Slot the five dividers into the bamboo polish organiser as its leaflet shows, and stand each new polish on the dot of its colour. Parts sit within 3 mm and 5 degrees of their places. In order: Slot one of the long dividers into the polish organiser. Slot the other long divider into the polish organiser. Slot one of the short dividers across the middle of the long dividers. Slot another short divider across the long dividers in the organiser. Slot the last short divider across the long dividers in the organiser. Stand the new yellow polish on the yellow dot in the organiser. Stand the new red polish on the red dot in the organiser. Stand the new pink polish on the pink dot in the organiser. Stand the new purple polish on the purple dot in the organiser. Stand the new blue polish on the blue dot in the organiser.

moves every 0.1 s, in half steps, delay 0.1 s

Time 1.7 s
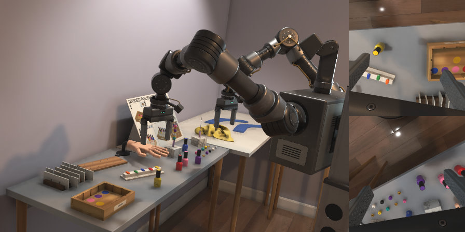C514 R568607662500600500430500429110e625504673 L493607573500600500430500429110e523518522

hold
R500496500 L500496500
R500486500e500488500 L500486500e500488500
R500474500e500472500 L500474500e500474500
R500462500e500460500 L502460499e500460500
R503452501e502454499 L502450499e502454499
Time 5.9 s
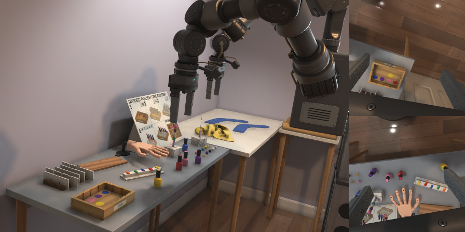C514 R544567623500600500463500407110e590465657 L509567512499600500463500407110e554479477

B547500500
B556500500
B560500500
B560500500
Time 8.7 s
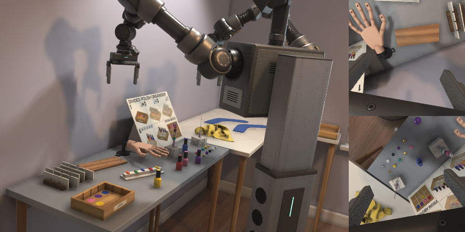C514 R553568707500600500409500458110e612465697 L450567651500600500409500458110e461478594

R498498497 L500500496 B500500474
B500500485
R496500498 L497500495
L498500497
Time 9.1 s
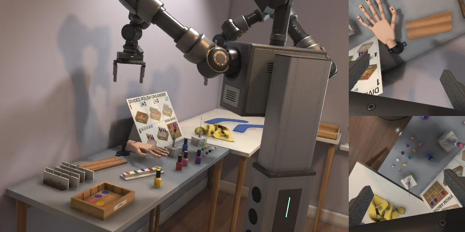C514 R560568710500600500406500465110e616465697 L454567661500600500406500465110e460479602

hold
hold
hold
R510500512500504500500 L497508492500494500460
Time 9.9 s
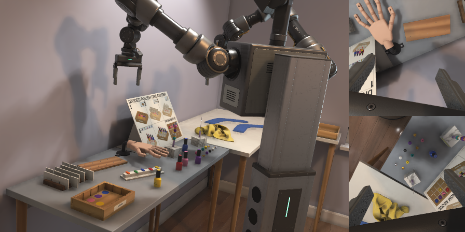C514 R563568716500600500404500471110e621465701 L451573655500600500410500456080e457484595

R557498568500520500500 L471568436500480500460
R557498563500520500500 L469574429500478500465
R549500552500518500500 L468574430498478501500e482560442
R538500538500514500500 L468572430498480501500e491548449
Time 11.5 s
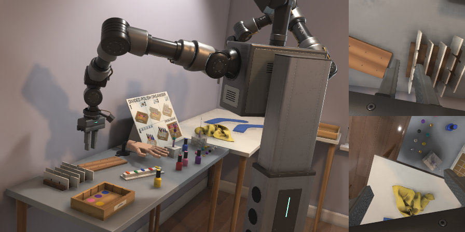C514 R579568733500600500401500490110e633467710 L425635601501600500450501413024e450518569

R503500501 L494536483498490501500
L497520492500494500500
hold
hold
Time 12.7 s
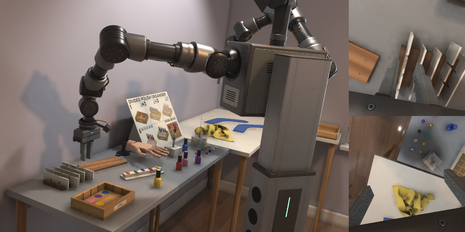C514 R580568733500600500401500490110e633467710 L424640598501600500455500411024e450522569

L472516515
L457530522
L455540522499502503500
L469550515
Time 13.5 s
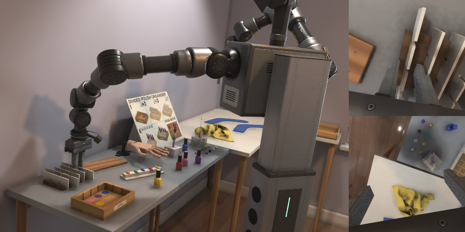C514 R580568733500600500401500490110e633467710 L415655603500600500454500411024e449544572

L500506500
hold
hold
L502500499500500500476
L500500500
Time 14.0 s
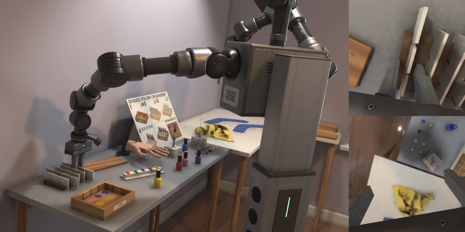C514 R580568733500600500401500490110e633467710 L415656603499600500454499411024e449544572

hold
hold
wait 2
L500496500
L500480500
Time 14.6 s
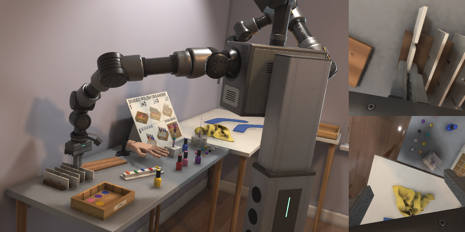C514 R580568733500600500401500490110e633467710 L415656603500600500454499411003e449544572

L502460499
L502436499500504500500
L504422495500508500500
L512424485499520498500
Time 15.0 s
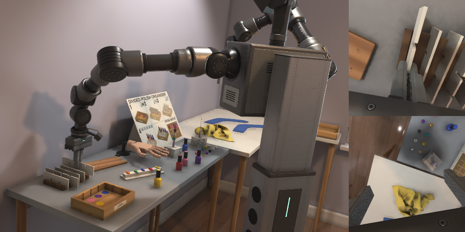C514 R579568733500600500401500490110e633467710 L415647603499600500452499412003e449533570

L520438471499532498500
L524454463501538497500
L527468457501538497500
L529478453499540498500
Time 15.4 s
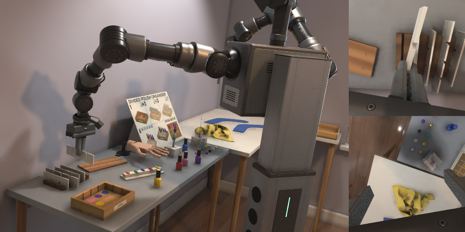C514 R580568733500600500401500490110e633467710 L420634596500600499432500427003e450517569

L531484452499540498500
L533488451499540498500
L533492451499538498500
L533494448499538498500
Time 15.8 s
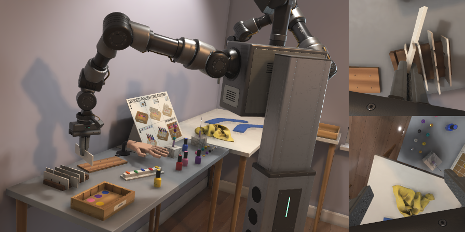C514 R580568734500600500401500490110e633467710 L425632587501600499416500446003e453508568

L532496449499538498500
L533498448498538501500
L534502450498538501500
L532502449499538498500
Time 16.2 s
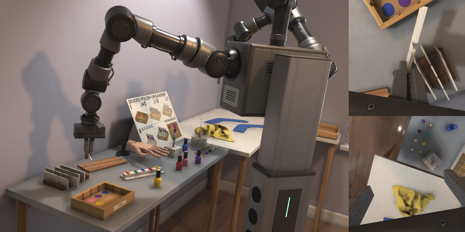C514 R580568733500600500401500490110e633467710 L433631575500600497403499475003e454503567

L532504449499540498500
L532506449497540499500
L533508448498538501500
L533508451498538501500
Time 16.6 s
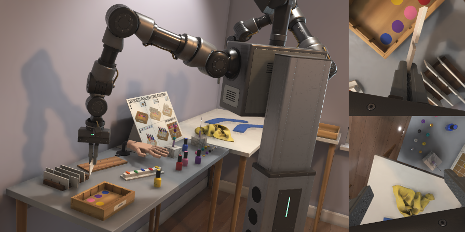C514 R580568733500600500401500490110e633467710 L439633566500600496400500500003e455502567

L529510453498538501500
L529514456499538498500
L527516457499538498500
L521520463498536501500
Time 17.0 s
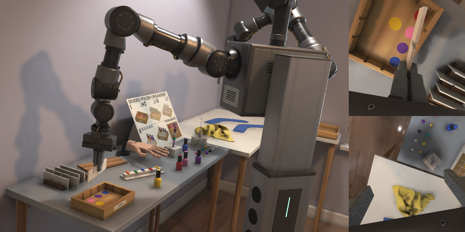C514 R580568733500600500401500490110e633467710 L445635556499600496404500526003e454504566

L518522472498530501500
L511524484500522500500
L506522494500512500500
L502514499500506500500
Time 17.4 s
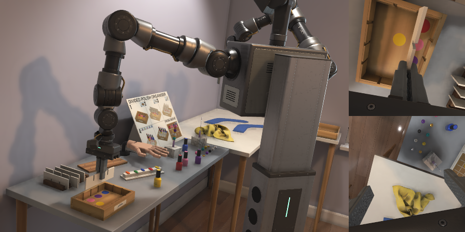C514 R580568733500600500401500490110e633467710 L448640551498600495411500545003e453509566

hold
hold
hold
L500518500
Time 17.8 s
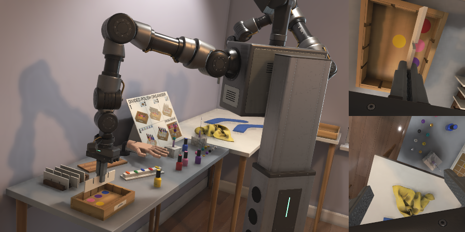C514 R580568733500600500401500490110e633467710 L448641551498600495411500546003e453509566

L500534500
L501532502
L500518500
L500508500
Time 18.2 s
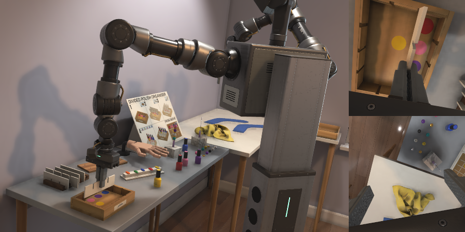C514 R579568733500600500401500490110e633467710 L448647551498600496411500546003e452515565

L504504502
L503504505
L502506503
L501510502
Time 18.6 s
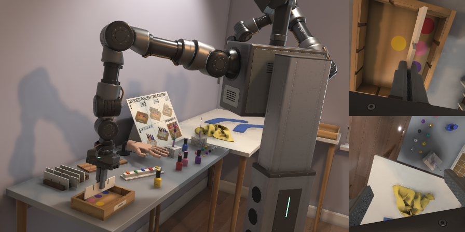C514 R580568733500600500401500490110e633467710 L448648551498600495411500546003e452516565

L501512502503500501500
L501518502506500498500
L500522500507500496500
L500524500505500497500
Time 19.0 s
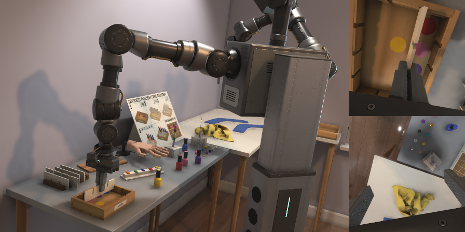C514 R580568733500600500401500490110e633467710 L448651551499600498411500546003e451520565

L500520500503500498500
L502514499
L500506500
hold
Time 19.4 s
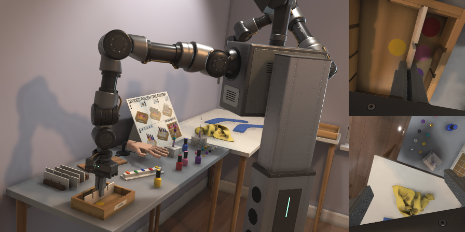C514 R579568733500600500401500490110e633467710 L448655551500600500411500546003e451523564

hold
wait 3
L501502497
hold
hold
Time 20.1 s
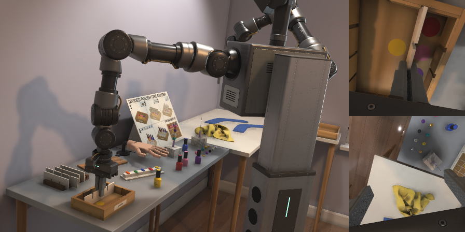C514 R580568734500600500401500490110e633467710 L448655551500600500411500546003e451523564

L499502498500500500500
hold
hold
L500502500500500500521
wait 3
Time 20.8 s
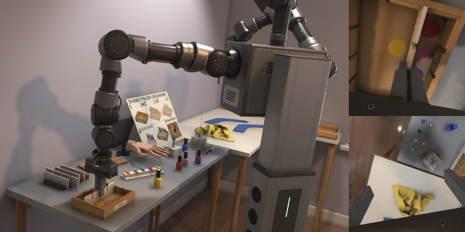C514 R580568734500600500401500490110e633467710 L448655551500600500411500546010e451523564

hold
hold
L502496499
L502482499
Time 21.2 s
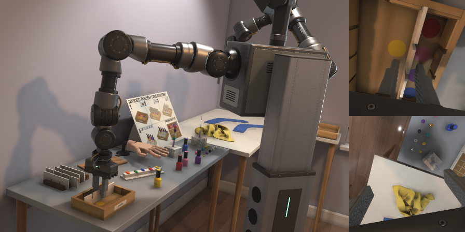C514 R580568733500600500401500490110e633467710 L448654551500600500411500546024e451523564

L500466500500498500500
L497454502500492500500
L494450506500484500500
L488458510500474500500
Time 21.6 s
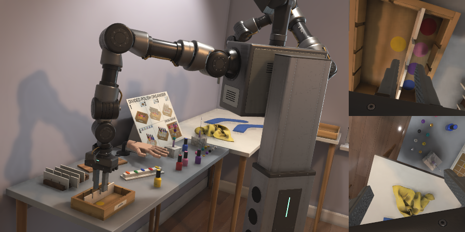C514 R580568733500600500401500490110e633467710 L447646552500600500409500541024e452515565

L479470516500466500500
L474478519500464500500
L472482523500462500500
L470484524500462500500
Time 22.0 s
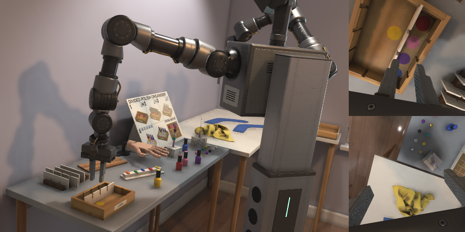C514 R579568733500600500401500490110e633467710 L443641555500600500401500517024e453510565

L468486525500462500500
L468488525500462500500
L469490526500462500500
L467490526500462500500
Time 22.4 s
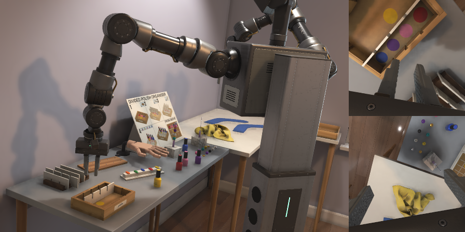C514 R580568733500600500401500490110e633467710 L436639561500600500401500489024e454508565

L468492525500462500500
L468492525500464500500
L469494526500464500500
L468494528500462500500
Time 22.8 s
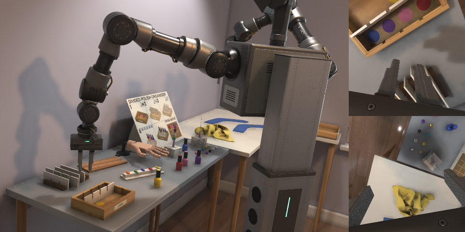C514 R580568733500600500401500490110e633467710 L429637566500600500407500464024e454508565

L468496525500462500500
L468498525500462500500
L469498526500462500500
L468500525500462500500
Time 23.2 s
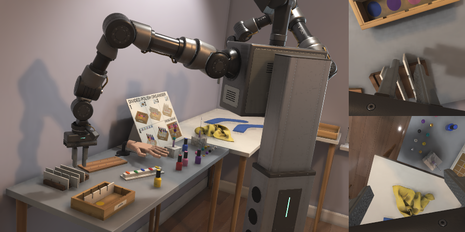C514 R580568733500600500401500490110e633467710 L423637571500600500421500439024e453511565

L470502524500464500500
L472504523500464500500
L473506522500464500500
L478510518500466500500
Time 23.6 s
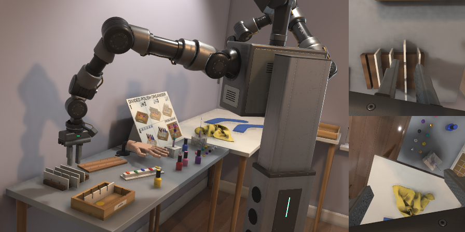C514 R580568733500600500401500490110e633467710 L417637576500600500439500421024e452515565

L484514512500472500500
L489514509498478501500
L496514505500484500500
L498508501
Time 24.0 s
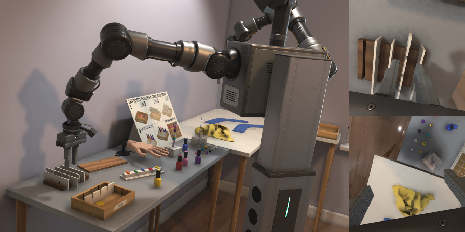C514 R579568733500600500401500490110e633467710 L414640578501600500454500411024e451520566

hold
L500500500
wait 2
L485506507
L472516515498500501500
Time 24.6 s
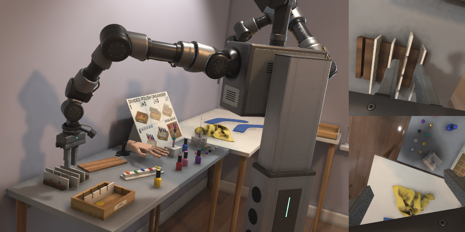C514 R580568733500600500401500490110e633467710 L414641578501600500454500411024e451521566

L457528522
L454538524
L469546518
L488550507
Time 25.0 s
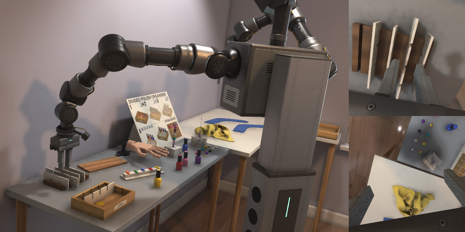C514 R579568734500600500401500490110e633467710 L405647583500600500454500411024e449535569

L498544501
L500534500
L500518500
hold
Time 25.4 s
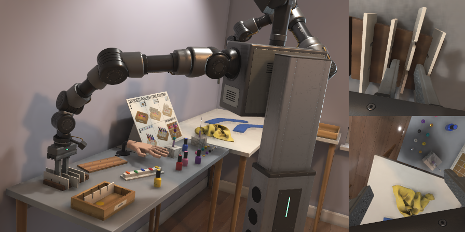C514 R580568733500600500401500490110e633467710 L405656583500600500454500411024e449543571

hold
hold
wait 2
L500500500501500502476
hold
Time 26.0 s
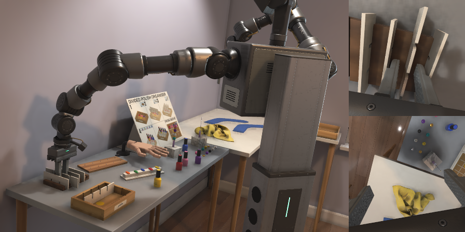C514 R580568733500600500401500490110e633467710 L405656583500600500454500411024e449542571

hold
hold
L502488499
L500472500
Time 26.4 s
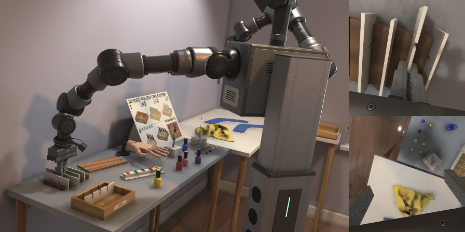C514 R580568733500600500401500490110e633467710 L405656583499600500454500411003e449541571

L500448500500502500500
L503428498500506500500
L512420493499514498500
L524430485499528498500
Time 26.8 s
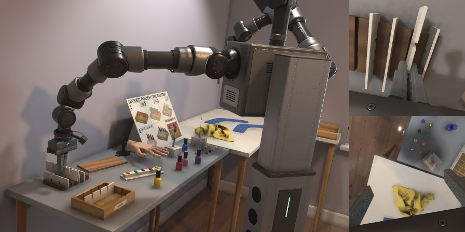C514 R579568733500600500401500490110e633467710 L405644583499600500452499412003e449528568

L534448476499536498500
L541462472499538498500
L546474468499538498500
L548484467499540498500
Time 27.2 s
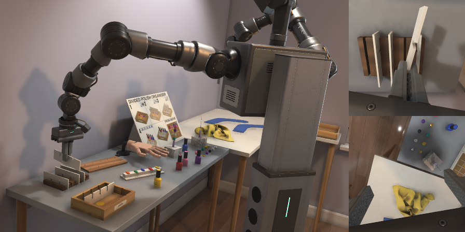C514 R580568733500600500401500490110e633467710 L412634578500600499431499427003e452514566

L550488466501540497500
L550492466499538498500
L551494465499538498500
L553498464499538498500
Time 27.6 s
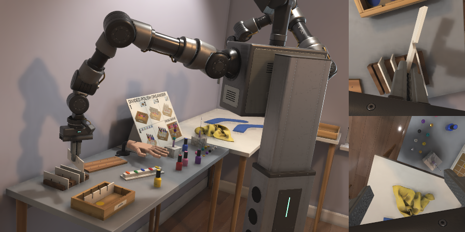C514 R580568733500600500401500490110e633467710 L423632571500600498414499449003e454507565

L552498462499540498500
L552502462499540498500
L550502463500538500500
L553506464500538500500
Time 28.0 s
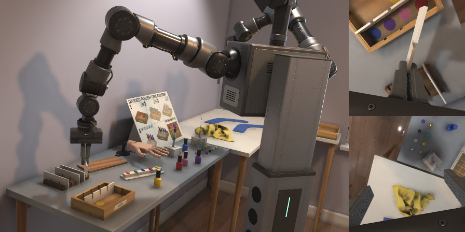C514 R580568733500600500401500490110e633467710 L433632563501600497403500476003e456503564

L553506464497538499500
L551508465497538499500
L550510466498540501500
L548512467498540501500
